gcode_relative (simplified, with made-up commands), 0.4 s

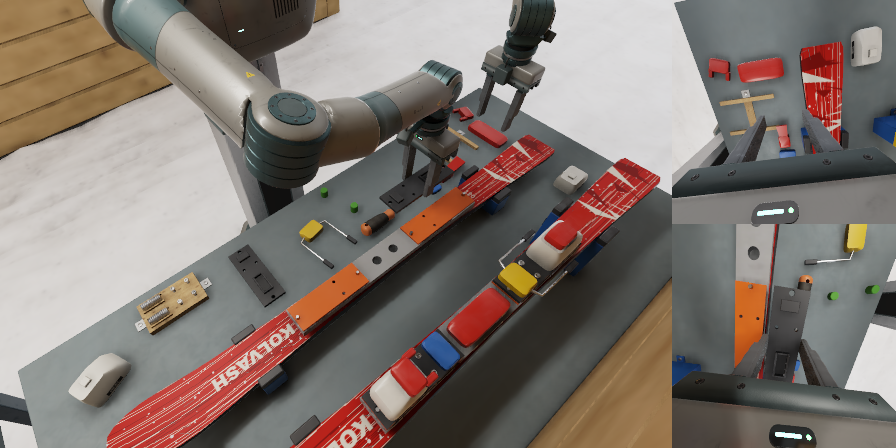R 471 133 133, 0 0 -100, -100 0 0, 57. L 448 434 146, 0 0 -100, 100 0 0, 68. Base. Camera 833 -361 801, -48 33 -81, 62 78 -4

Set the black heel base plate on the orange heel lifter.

T1 G91 G1 X17.9 Y-1.2 Z0.3 A0.0 B0.0 C0.0 S47.1
